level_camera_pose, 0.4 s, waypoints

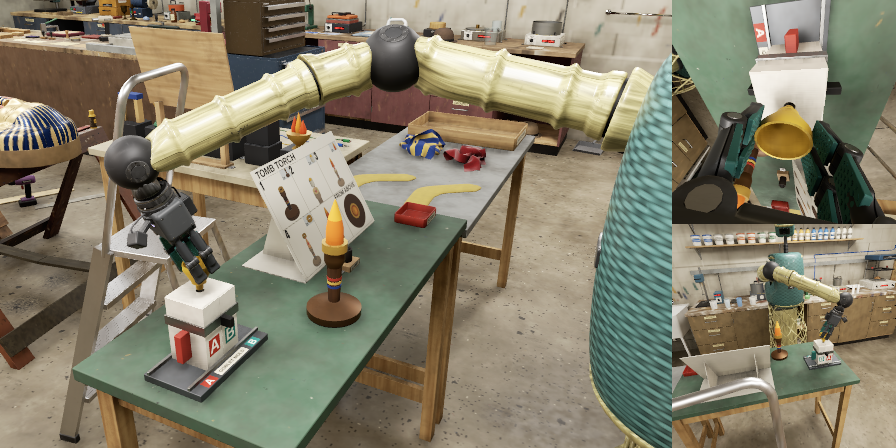R -253 517 964, 30 92 25, -67 2 74, 53. Camera 733, 0 41 91, 100 -1 0
R437629491530592525433502574053

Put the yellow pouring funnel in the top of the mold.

R437632491530592525433502574043
